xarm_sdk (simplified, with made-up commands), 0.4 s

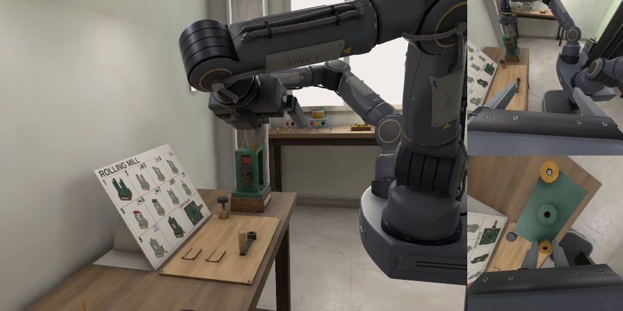R 531 -270 241, 0 0 -100, -81 -58 0, 25. L 358 349 389, -15 -87 -47, -99 16 2, 110. Base. Camera 232 996 459, 28 -94 -19, -96 -27 -5
right.set_servo_cartesian([531.2, -270.4, 240.8, 179.8, 0.1, -54.3])
right.set_gripper_position(194)
left.set_servo_cartesian([357.8, 349.2, 388.8, 177.4, -62.0, -97.0])
left.set_gripper_position(850)
base.move(0.0, 0.0, 0.0)

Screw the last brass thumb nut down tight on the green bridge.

right.set_servo_cartesian([531.5, -269.6, 239.2, 179.4, 0.3, -101.3])
right.set_gripper_position(157)
left.set_servo_cartesian([358.1, 349.4, 388.7, 177.4, -62.0, -97.0])
